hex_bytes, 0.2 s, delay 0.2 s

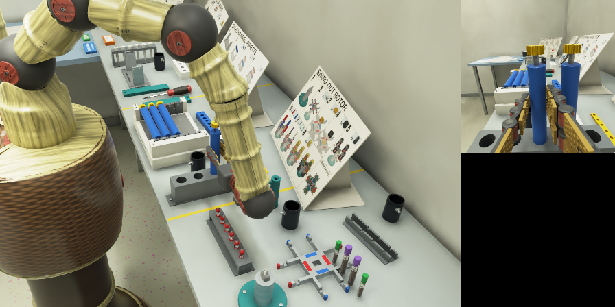R -20 725 1014, -37 14 92, 93 0 37, 26. Base. Camera 886, 2 59 81, 100 -3 0

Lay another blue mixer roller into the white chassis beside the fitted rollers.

9C07FA7BF800800800DF6800800800
